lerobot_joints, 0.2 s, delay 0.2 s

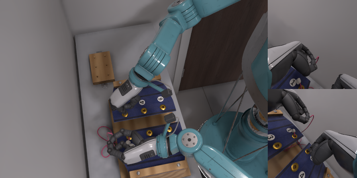R joints 60 16 -55 88 26 -81 45, 587 -60 907, -1 0 -100, 99 14 -1, 0, tips 21 44 80, 17 47 124, 6 44 74. L joints 59 27 -77 90 158 46 -13, 647 35 952, 59 -76 -26, -79 -61 0, 0, tips 17 -38 107, 20 -50 108, 7 -45 63. Torso joints 303. Base. Camera 636 326 1674, -11 -51 -85, -97 25 -3
{"right_j1.pos": 60.4, "right_j2.pos": 15.7, "right_j3.pos": -55.3, "right_j4.pos": 88.0, "right_j5.pos": 25.8, "right_j6.pos": -81.2, "right_j7.pos": 44.8, "right_grip.pos": 0, "right_thumb_x.pos": 21.3, "right_thumb_y.pos": 44.2, "right_thumb_z.pos": 80.2, "right_index_x.pos": 17.4, "right_index_y.pos": 47.1, "right_index_z.pos": 124.3, "right_middle_x.pos": 6.2, "right_middle_y.pos": 43.6, "right_middle_z.pos": 74.3, "left_j1.pos": 59.1, "left_j2.pos": 26.8, "left_j3.pos": -77.0, "left_j4.pos": 89.8, "left_j5.pos": 157.7, "left_j6.pos": 46.3, "left_j7.pos": -13.0, "left_grip.pos": 0, "left_thumb_x.pos": 17.3, "left_thumb_y.pos": -38.1, "left_thumb_z.pos": 107.2, "left_index_x.pos": 19.7, "left_index_y.pos": -50.2, "left_index_z.pos": 108.3, "left_middle_x.pos": 6.8, "left_middle_y.pos": -44.8, "left_middle_z.pos": 62.8, "t1.pos": 302.8, "forward.pos": 0.0, "left.pos": 0.0, "turn_left.pos": 0.0}

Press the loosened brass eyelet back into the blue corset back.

{"right_j1.pos": 59.4, "right_j2.pos": 15.7, "right_j3.pos": -57.2, "right_j4.pos": 85.7, "right_j5.pos": 24.6, "right_j6.pos": -77.7, "right_j7.pos": 45.5, "right_grip.pos": 0, "right_thumb_x.pos": 20.9, "right_thumb_y.pos": 44.4, "right_thumb_z.pos": 80.3, "right_index_x.pos": 17.2, "right_index_y.pos": 47.9, "right_index_z.pos": 125.3, "right_middle_x.pos": 6.6, "right_middle_y.pos": 43.5, "right_middle_z.pos": 74.5, "left_j1.pos": 59.2, "left_j2.pos": 26.7, "left_j3.pos": -77.0, "left_j4.pos": 89.5, "left_j5.pos": 157.8, "left_j6.pos": 46.1, "left_j7.pos": -13.0, "left_grip.pos": 1, "left_thumb_x.pos": 17.3, "left_thumb_y.pos": -46.2, "left_thumb_z.pos": 103.2, "left_index_x.pos": 21.2, "left_index_y.pos": -39.7, "left_index_z.pos": 100.7, "left_middle_x.pos": 6.8, "left_middle_y.pos": -44.8, "left_middle_z.pos": 62.9, "t1.pos": 302.2, "forward.pos": 0.0, "left.pos": 0.0, "turn_left.pos": 0.0}
